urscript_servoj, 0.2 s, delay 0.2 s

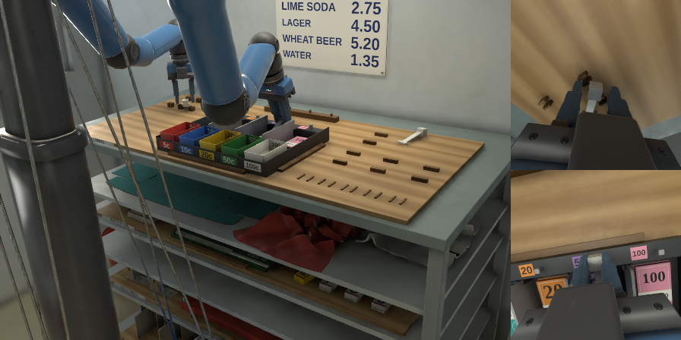R joints -21 16 91 -7 -89 20, 574 -51 62, 33 0 -94, 1 -100 0, 19. L joints 16 35 63 0 -97 -151, 614 372 53, 1 1 -100, -71 70 0, 40. Torso joints 748. Base. Camera -600 -883 514, 72 58 -39, 61 -79 -5
servoj([-0.3713, 0.2850, 1.5865, -0.1179, -1.5555, 0.3450]) # right
rq_move(204) # right
servoj([0.2838, 0.6025, 1.0913, -0.0034, -1.6878, -2.6300]) # left
rq_move(147) # left
set_torso([0.748])
set_base([0.000, 0.000, 0.0000])

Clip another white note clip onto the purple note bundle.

servoj([-0.3722, 0.2728, 1.5521, -0.1241, -1.5000, 0.3518]) # right
rq_move(254) # right
servoj([0.2826, 0.6116, 1.0726, -0.0041, -1.6808, -2.6288]) # left
set_base([0.000, 0.000, 0.0003])
